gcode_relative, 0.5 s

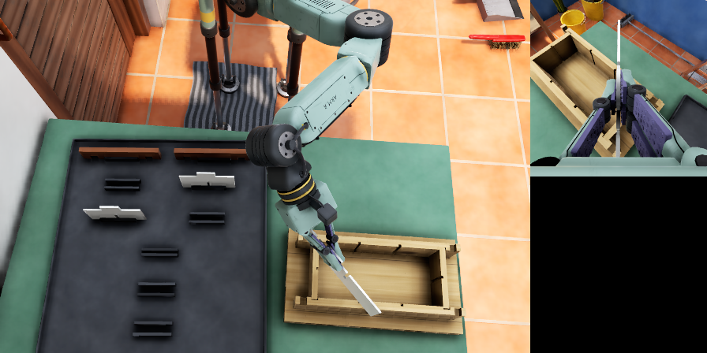R 890 206 198, 56 50 -66, 67 -74 0, 3. Base. Camera 1089 78 1048, -38 -1 -93, -7 100 2

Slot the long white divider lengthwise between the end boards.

G91 G1 X1.0 Y56.7 Z3.8 A-0.5 B0.2 C20.4 S0.4
